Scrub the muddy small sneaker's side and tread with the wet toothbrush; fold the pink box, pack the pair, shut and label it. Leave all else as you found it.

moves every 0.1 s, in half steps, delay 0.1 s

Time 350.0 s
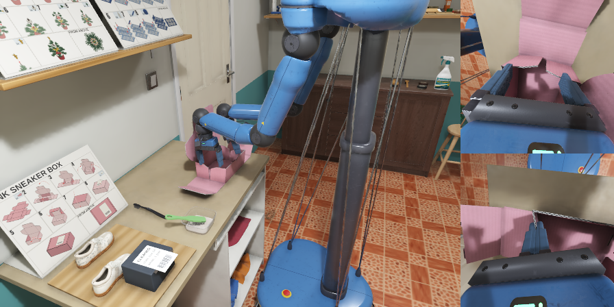C527 R503686613527596500488503401002e566624605 L471680573512599497412512546094e525622524

L502510499502502510500
L500510500499502509500
L500508500500502506500
L502508499501500502500
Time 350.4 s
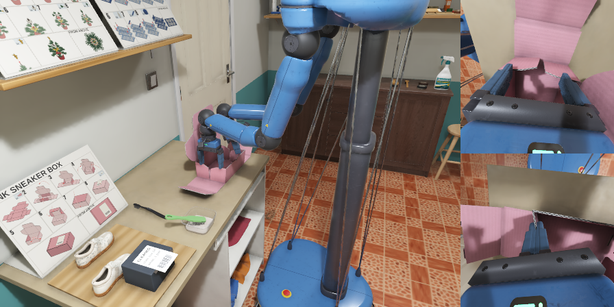C527 R503686613527596500488503401002e566624605 L471681573502600499412503548094e530624522

L503508501500496500500
L503508503500492500500
L503508503500492500500
L503508503500492500500
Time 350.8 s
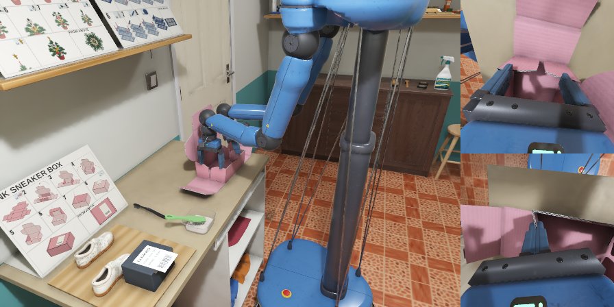C527 R503686613527596500488503401002e566624605 L471681573501600499411502545094e530624521

hold
hold
hold
R500508500501502502524
